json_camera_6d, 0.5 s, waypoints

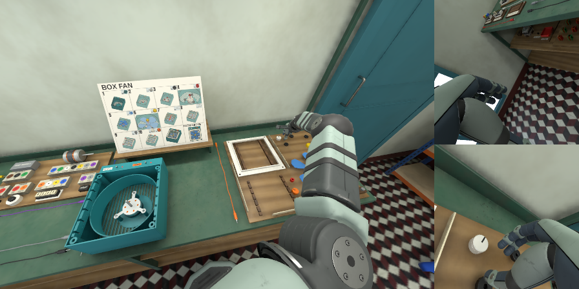R 399 -50 873, 0 69 72, 32 -68 66, 32, tips 13 17 105, 20 62 106, 5 62 105, -9 34 56. L -549 560 132, 0 70 72, 99 10 -9, 81, tips 13 10 103, 18 -89 104, 3 -89 105, -11 -90 102. Base. Head -31 46. Camera 655, 0 -70 -72
{"right": {"position": [0.399, -0.050, 0.873], "rotation": [-0.948, -0.233, 0.219, 0.320, -0.683, 0.657], "gripper": 0.032, "thumb": [0.013, 0.017, 0.105], "index": [0.020, 0.062, 0.106], "middle": [0.005, 0.062, 0.105], "ring": [-0.009, 0.034, 0.056]}, "left": {"position": [-0.549, 0.560, 0.132], "rotation": [0.135, -0.711, 0.690, 0.991, 0.097, -0.094], "gripper": 0.081, "thumb": [0.013, 0.010, 0.103], "index": [0.018, -0.089, 0.104], "middle": [0.003, -0.089, 0.105], "ring": [-0.011, -0.090, 0.102]}, "base": [0.000, 0.000, 0.000], "head": [-0.544, 0.797]}

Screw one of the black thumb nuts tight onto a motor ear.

{"right": {"position": [0.411, -0.032, 0.853], "rotation": [-0.949, -0.229, 0.216, 0.315, -0.686, 0.656], "gripper": 0.032, "thumb": [0.013, 0.017, 0.105], "index": [0.020, 0.062, 0.106], "middle": [0.005, 0.061, 0.105], "ring": [-0.009, 0.034, 0.055]}, "left": {"position": [-0.549, 0.560, 0.132], "rotation": [0.138, -0.711, 0.689, 0.991, 0.098, -0.096], "gripper": 0.081, "thumb": [0.013, 0.010, 0.103], "index": [0.018, -0.089, 0.104], "middle": [0.003, -0.089, 0.105], "ring": [-0.011, -0.090, 0.102]}, "base": [0.000, 0.000, 0.000], "head": [-0.544, 0.797]}
